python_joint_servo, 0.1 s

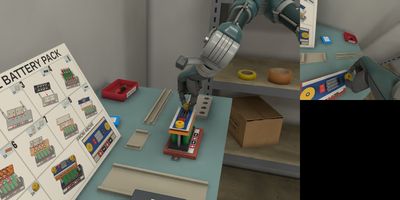R joints 119 43 -118 130 72 -93 127, 456 -148 103, 0 1 -100, 73 -68 0, 8, tips 14 31 124, 16 62 125, 7 45 63, -10 43 56, -22 42 51. Torso joints 626. Base. Camera 289 666 517, 30 -85 -44, -94 -33 0
arm.servo_j([2.083, 0.743, -2.057, 2.264, 1.255, -1.624, 2.222])
arm.gripper.move(0.008)
arm.move_thumb(0.014, 0.031, 0.124)
arm.move_index(0.016, 0.062, 0.125)
arm.move_middle(0.007, 0.045, 0.063)
arm.move_ring(-0.010, 0.043, 0.056)
arm.move_little(-0.022, 0.042, 0.051)
torso.move(0.626)
base.move(0.000, 0.000, 0.000)

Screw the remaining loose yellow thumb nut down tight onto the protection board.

arm.servo_j([2.071, 0.681, -2.047, 2.212, 1.337, -1.702, 2.376])
arm.gripper.move(0.000)
arm.move_thumb(0.019, 0.044, 0.120)
arm.move_index(0.018, 0.049, 0.121)
arm.move_little(-0.022, 0.042, 0.050)
